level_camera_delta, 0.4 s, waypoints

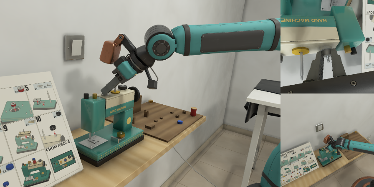R -92 195 727, -67 72 18, -26 0 -97, 17. Base. Camera 405, 2 27 96, 100 -7 0

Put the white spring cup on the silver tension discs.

R500501500500500500515 B500500500
